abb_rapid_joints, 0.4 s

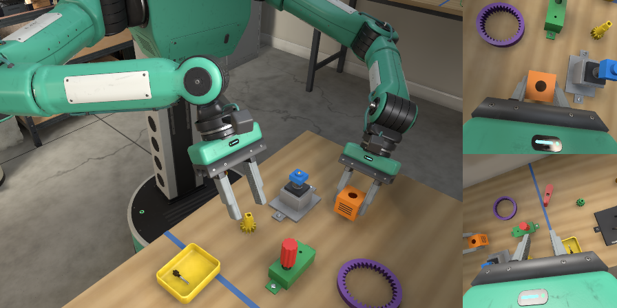R joints 87 52 -81 102 -113 76 48, 696 -285 192, 50 3 -86, 4 -100 -1, 42. L joints 71 20 -77 73 -93 62 -31, 713 -11 42, 11 -52 -85, -98 -21 0, 47. Torso joints 602. Base. Camera 1026 -559 630, -63 47 -62, 59 81 0
T_ROB_R: MoveAbsJ [86.6,52.3,-80.6,101.6,-112.9,75.8,48.3], vmax, fine, tool0;
T_ROB_R: g_MoveTo 41.8;
T_ROB_L: MoveAbsJ [71.2,20.2,-76.9,72.5,-92.8,62.4,-31.4], vmax, fine, tool0;
T_ROB_L: g_MoveTo 47.0;
Set_torso [602.5];
Set_base [0.0,0.0,0.0];

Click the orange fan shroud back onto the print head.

T_ROB_L: MoveAbsJ [77.2,21.2,-75.1,79.0,-91.1,68.0,-24.6], vmax, fine, tool0;
T_ROB_L: g_MoveTo 37.1;
